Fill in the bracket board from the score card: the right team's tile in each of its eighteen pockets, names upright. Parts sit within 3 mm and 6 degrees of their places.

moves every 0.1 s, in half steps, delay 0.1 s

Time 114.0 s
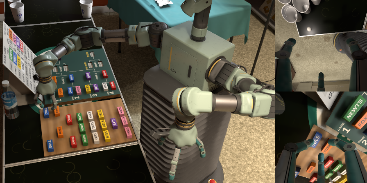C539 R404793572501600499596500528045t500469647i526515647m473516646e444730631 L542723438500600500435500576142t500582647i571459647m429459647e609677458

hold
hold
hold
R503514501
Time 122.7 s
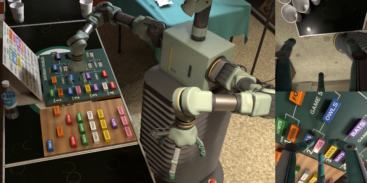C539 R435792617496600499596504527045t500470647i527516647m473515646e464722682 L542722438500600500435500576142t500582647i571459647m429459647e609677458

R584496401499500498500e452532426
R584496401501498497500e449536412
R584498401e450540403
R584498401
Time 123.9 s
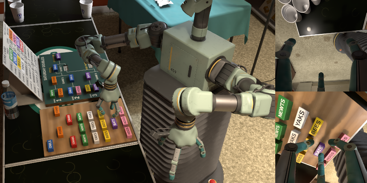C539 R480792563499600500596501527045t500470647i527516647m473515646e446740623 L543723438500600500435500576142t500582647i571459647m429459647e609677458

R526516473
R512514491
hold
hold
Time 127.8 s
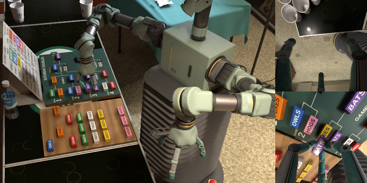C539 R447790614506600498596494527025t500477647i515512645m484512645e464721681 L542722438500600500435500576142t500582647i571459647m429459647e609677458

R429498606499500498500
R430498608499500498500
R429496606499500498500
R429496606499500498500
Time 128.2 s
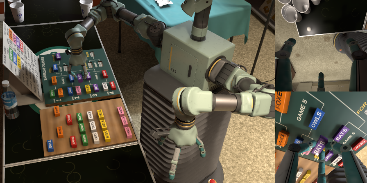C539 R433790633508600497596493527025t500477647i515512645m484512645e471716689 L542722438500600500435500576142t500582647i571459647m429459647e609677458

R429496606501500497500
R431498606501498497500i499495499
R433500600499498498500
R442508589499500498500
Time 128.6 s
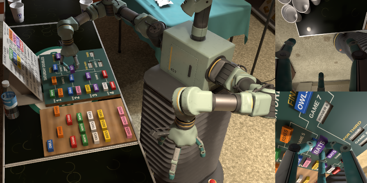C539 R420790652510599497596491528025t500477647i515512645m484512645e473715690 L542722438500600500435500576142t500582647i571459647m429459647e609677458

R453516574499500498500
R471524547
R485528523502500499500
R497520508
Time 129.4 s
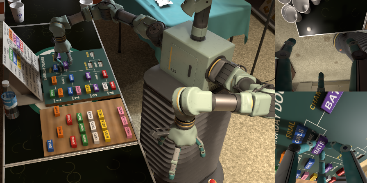C539 R410796667513599496595489528026t500476647i515512645m484512645e469719686 L542722438500600500435500576142t500582647i571459647m429459647e609677458

hold
R504496499
R505494496
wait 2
Ri499495499m500494498
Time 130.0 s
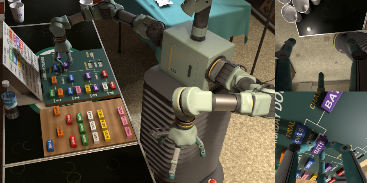C539 R410796667512599497595489528026t500476647i515512645m484512645e469719687 L542722438500600500435500576142t500582647i571459647m429459647e609677458

hold
hold
R502502499499502503500
R500506500495504504500i498496498m502497499
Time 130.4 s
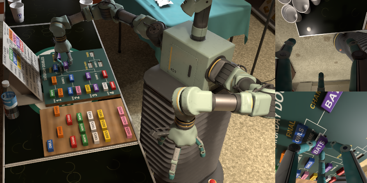C539 R410796667512599496595489528026t500476647i515512645m484512644e469719687 L542722438500600500435500576142t500582647i571459647m429459647e609677458

R503508501
R503506501
R501502502
R497500503501500502500
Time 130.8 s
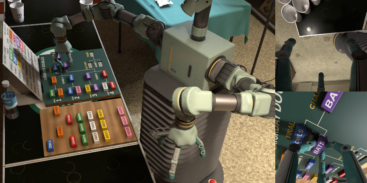C539 R410798667511599494596491526026t500476647i514512644m484512644e469718687 L542722438500600500435500576142t500582647i571459647m429459647e609677458

R500502504503500507500
R504504500503500514500t500506498i499497499m501497499
R509506501505500519500t500502500i500499500m500499500
R510508498505500524500t500499500i501500500m499500500
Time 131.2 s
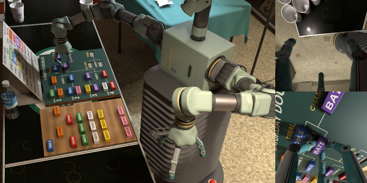C539 R409799667506600496596496526026t500476647i514512644m484513644e471717689 L542722438500600500435500576142t500582647i571459647m429459647e609677458

R510506498t500498500i502501500m498501500
Rt500497499i504501500m497501500
R504496499499500503500t500496499i504502500m496502500
Rt500495499i507502501m494502501
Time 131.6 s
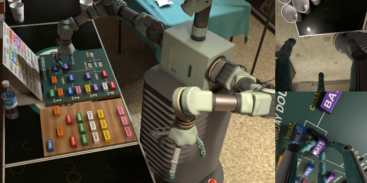C539 R410800667497600498596504526032t500473647i517513644m482514645e474714691 L542722438500600500435500576142t500582647i571459647m429459647e609677458

R502496499t500497500i507502502m494501502
R502494499i506501501
R502474499i504500501m497500501
R503456490i503500501m498500500
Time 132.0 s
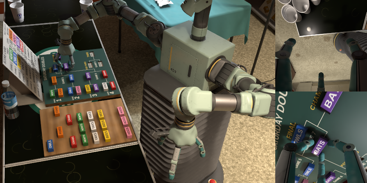C539 R410800667496600497596504526042t500469647i523515646m476515646e474714691 L542722438500600500435500576142t500582647i571459647m429459647e609677458

R507450457m498500500
R511462417
R514478385
R515490372502500499500
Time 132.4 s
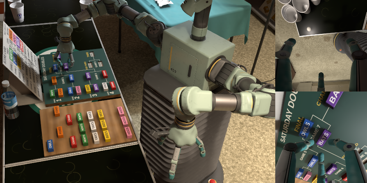C539 R411793660496600497596505526044t500469647i526515647m474515646e474713692 L542722438500600500435500576142t500582647i571459647m429459647e609677458

R516496370
R516496370
R517496371499498498500e447540441
R517496371e446536433
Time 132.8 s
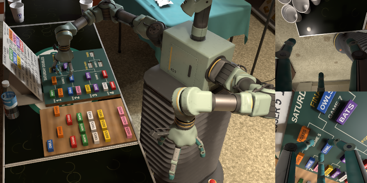C539 R413792637496600498596504526045t500469647i526515647m474515646e467720685 L542722438500600500435500576142t500582647i571459647m429459647e609677458

R515496370
R516496370
R516496370502500499500
R516496370
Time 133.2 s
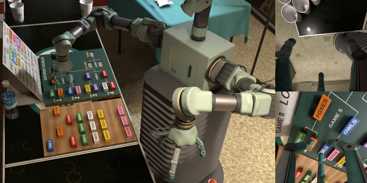C539 R416792613497600498596503527045t500469647i526515647m474515646e458726672 L542722438500600500435500576142t500582647i571459647m429459647e609677458

R515496370
R515498372
R515498372499500498500
R517498371
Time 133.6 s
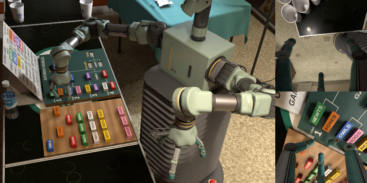C539 R419792589498600499596502527045t500469647i526515647m474515646e450731654 L542722438500600500435500576142t500582647i571459647m429459647e609677458

R516496370
R516496370500500500500
R515496372
R515496377
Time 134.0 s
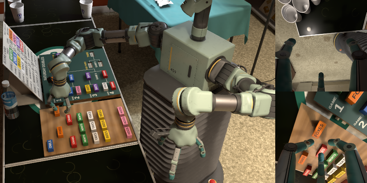C539 R422792565499600499596501527045t500469647i526515647m474515646e445734633 L542722438500600500435500576142t500582647i571459647m429459647e609677458

R515498387500500500500
R513502405
R509510434
R505516464500498500500
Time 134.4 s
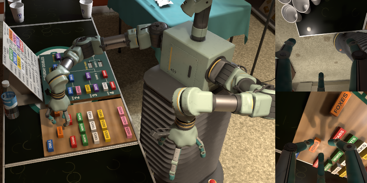C539 R424792544500600500596500527045t500469647i526515647m474515646e445734612 L543723438500600500435500576142t500582647i571459647m429459647e609677458

R503514486
hold
hold
hold
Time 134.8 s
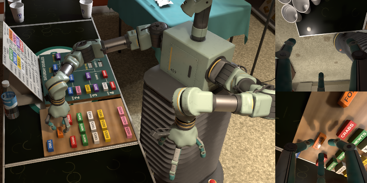C539 R425795539500600500596500528045t500469647i526515647m474515646e446735607 L543723438500600500435500576142t500582647i571459647m429459647e609677458

hold
hold
R500498504
hold
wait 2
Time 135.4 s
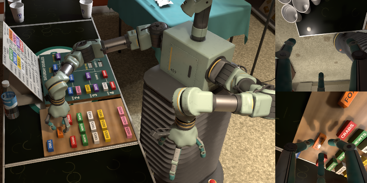C539 R425795539500600500596500528045t500469647i526515647m474515646e446735607 L543723438500600500435500576142t500582647i571459647m429459647e609677458

R503514501
R503530501t500504500i496498500m503498500
R503534501t500505500m504498500
R500524500t500505500i496497500m504498500
R500510500t500505500i496497500m504498500
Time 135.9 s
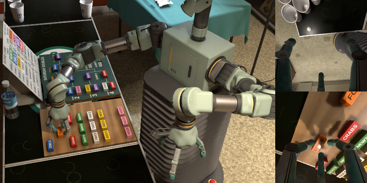C539 R425800539500600500596500528037t500473647i523513647m476513646e447738606 L543723438500600500435500576142t500582647i571459647m429459647e609677458

Rt500505500i496498500m504498500
Rt500502499i498499499m501499499
Rt500505498i495496498m504497498
Rt500506497i494495497m506495497
R501494502
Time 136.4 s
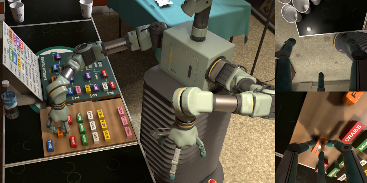C539 R425801539500600500596500528032t500476647i520512646m480513646e447739606 L543723438500600500435500576142t500582647i571459647m429459647e609677458

R501476504t500507498i496495498
R504454509i498495498m501496499
R508440538i497496498m503496499
R513442572499500498500
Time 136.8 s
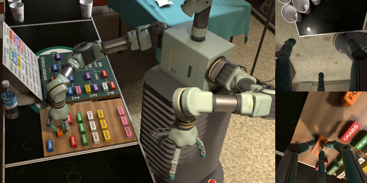C539 R425798539500600500596500528027t500476647i516511645m483512645e446737607 L542723438500600500435500576142t500582647i571459647m429459647e609677458

R515460608
R517480624499500496500
R518494632
R518498632499500496500
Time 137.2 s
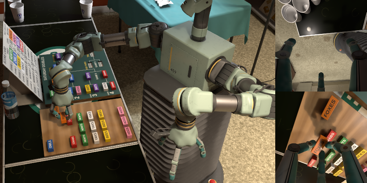C539 R427790556500600500596500528026t500476647i516511645m484512645e444733625 L543722438500600500435500576142t500582647i571459647m429459647e609677458

R520498631500500496500
R520498631500500496500
R520498631500500496500
R521498633500500496500
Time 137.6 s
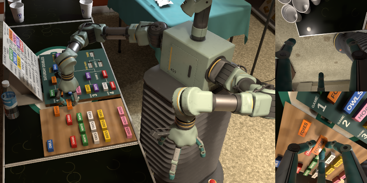C539 R430790580502600499596498528026t500476647i516511645m484511645e448732649 L542722438500600500435500576142t500582647i571459647m429459647e609677458

R521498633499500496500
R520498631499500496500
R520498631498500494500i499495499m501496498
R520496631
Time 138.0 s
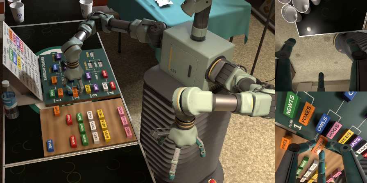C539 R434790604505600498596496528026t500476647i516511645m484511645e457727671 L542722438500600500435500576142t500582647i571459647m429459647e609677458

R520496631500500496500
R520498631500500496500
R520498631500500496500
R520498631500500496500
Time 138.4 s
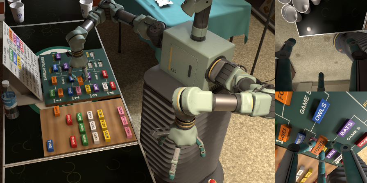C539 R437790628507600498596493528026t500475647i516511645m484511644e470717688 L542722438500600500435500576142t500582647i571459647m429459647e609677458

R522498631500500496500
R520498631499500496500
R520496631
R519498628499500498500t500508497m500495500
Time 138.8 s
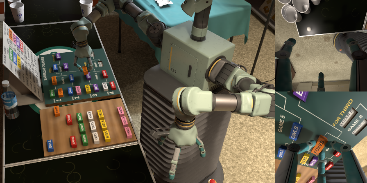C539 R440790652510599497596491528026t500475647i516511645m484511644e483706698 L542722438500600500435500576142t500582647i571459647m429459647e609677458

R519506612501500497500
R517516594501500497500
R510526560t500507497i497496498m503497498
R506530532499500498500
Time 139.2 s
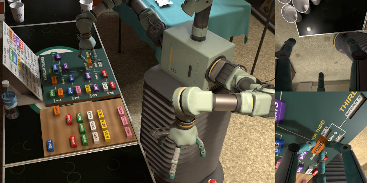C539 R443792673512599497596490528027t500475647i516511645m483511645e493700702 L542722438500600500435500576142t500582647i571459647m429459647e609677458

hold
R503508501
hold
hold
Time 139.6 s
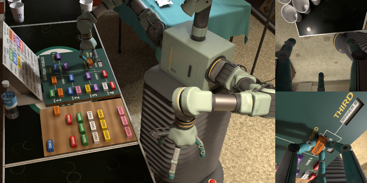C539 R444796677513599496595489528026t500476647i515511645m485512644e492700702 L542722438500600500435500576142t500582647i571459647m429459647e609677458

Rm501496500
hold
hold
hold
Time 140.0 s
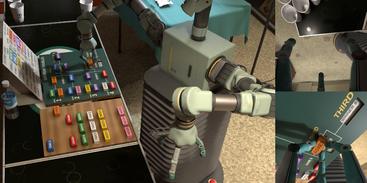C539 R444796677513599496595489528026t500476647i515511645m484512645e492701702 L542722438500600500435500576142t500582647i571459647m429459647e609677458

hold
R504496499
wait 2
R502498499
hold
R500500500498500501500
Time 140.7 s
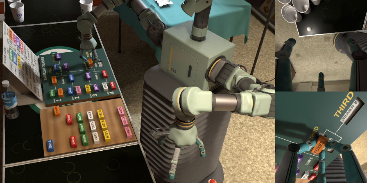C539 R444796677513599496595489528026t500476647i515511645m484512645e492700702 L542722438500600500435500576142t500582647i571459647m429459647e609677458

R501502502494502502500i498495499m501495498
R501506504493504503500
R501506504i498496499m502497499
hold
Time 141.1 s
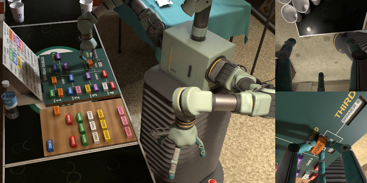C539 R444797677511599493596491527026t500475647i515511645m484511645e493701703 L542722438500600500435500576142t500582647i571459647m429459647e609677458

R497500503
R497500503501498504500
R501504502502500510500
R506506500505500518500t500503499i499498499m501498499e521500511
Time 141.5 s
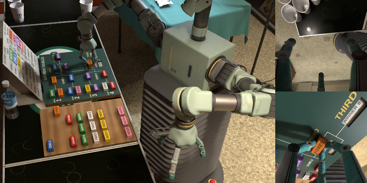C539 R443798678509599493596493527026t500476646i515512645m485512645e493701703 L542722438500600500435500576142t500582647i571459647m429459647e609677458

R510510498504500522500t500499500i500499500m500499500
R509508496503500520500t500498500i502500500m498500500
Rt500497500i503501500m497501500
R504498499500500506500t500496500i504502500m496502500
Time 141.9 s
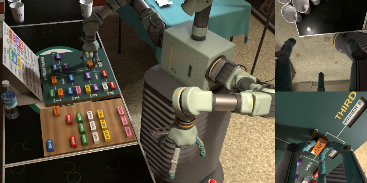C539 R444800677498600496596503527028t500474647i516512645m484513645e497701705 L542722438500600500435500576142t500582647i571459647m429459647e609677458

Rt500495500i507503501m493503501
Rt500498500i507502501m493502501
Ri506501501m494501501
R502486499i505501501
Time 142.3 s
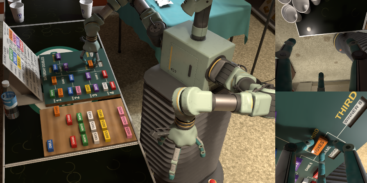C539 R444800677497600496596504527041t500470647i523515646m476515646e498700705 L542722438500600500435500576142t500582647i571459647m429459647e609677458

R501464497i505501501
R499452475i503501501
R497456435i501500500m499500500
R493472398502500499500
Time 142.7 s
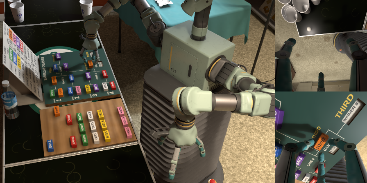C539 R444794675497600496596504527044t500470647i527516647m475515646e500699705 L542722438500600500435500576142t500582647i571459647m429459647e609677458

R487486376
R487494370
R486498368
R489498369499500498500
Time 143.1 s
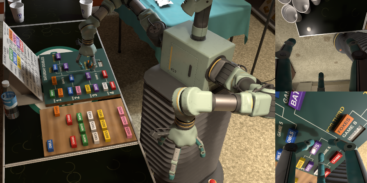C539 R441792653497600497596504527045t500470647i527515646m474515646e490702701 L542723438500600500435500576142t500582647i571459647m429459647e609677458

R489498369501500497500
R489496369
R487496370
R487496370
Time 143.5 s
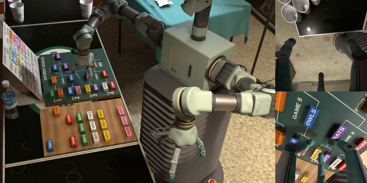C539 R439792629499600497596502527045t500470647i527515646m474515646e474713692 L542722438500600500435500576142t500582647i571459647m429459647e609677458

R487498370502500499500
R486498368e423564393
R488496368e428552384
R489496369
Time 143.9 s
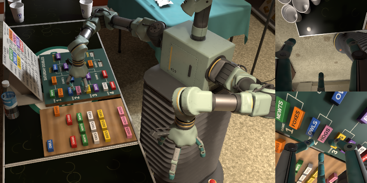C539 R436792602499600498596501527045t500470647i527515646m474515646e457728670 L542722438500600500435500576142t500582647i571459647m429459647e609677458

R489496369
R487496370502500499500
R487496372
R488498380
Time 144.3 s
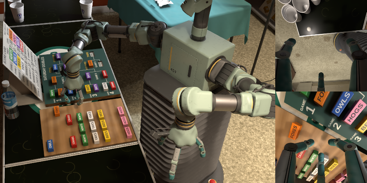C539 R434792581500600499596500527045t500470647i527515646m474515646e449733653 L542722438500600500435500576142t500582647i571459647m429459647e609677458

R489500393
R492506417
R497514448500500500500
R499516475
